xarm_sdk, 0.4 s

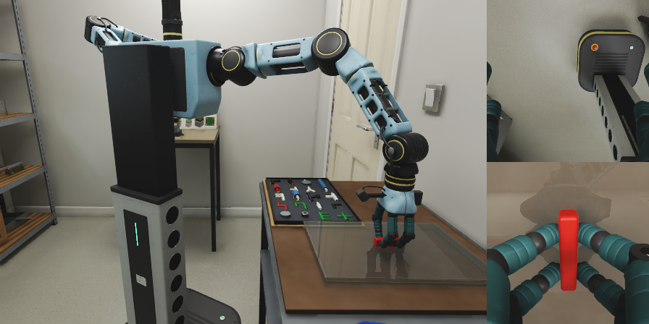R -27 -711 53, 1 0 -100, 87 49 1, 7, tips 19 -11 130, 19 12 131, -19 12 131, -19 -11 131. L 368 297 295, 0 0 -100, 0 -100 0, 112, tips 19 66 131, 19 -66 131, -19 -66 131, -19 66 131. Base. Camera -752 -724 430, 83 47 -29, 50 -87 1
right.set_servo_cartesian([-27.3, -710.6, 53.1, 179.7, 0.1, 119.5])
right.set_gripper_position(54)
right.move_thumb(18.6, -11.1, 130.2)
right.move_index(18.6, 12.1, 130.9)
right.move_middle(-18.6, 12.1, 130.9)
right.move_ring(-18.6, -11.3, 130.7)
left.set_servo_cartesian([367.9, 297.3, 294.8, -179.9, 0.1, 0.0])
left.set_gripper_position(850)
left.move_thumb(18.6, 66.1, 131.0)
left.move_index(18.6, -66.1, 131.0)
left.move_middle(-18.6, -66.1, 131.0)
left.move_ring(-18.6, 66.1, 131.0)
base.move(0.0, 0.0, 0.0)

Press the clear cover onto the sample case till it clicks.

right.set_servo_cartesian([-24.2, -705.7, 87.4, 179.8, 0.1, 118.6])
right.set_gripper_position(0)
right.move_thumb(18.6, 13.9, 115.5)
right.move_index(18.6, -24.7, 104.6)
right.move_middle(-18.6, -23.9, 105.8)
right.move_ring(-18.6, 25.2, 104.6)
left.set_servo_cartesian([368.0, 298.3, 294.5, -180.0, 0.2, 0.0])
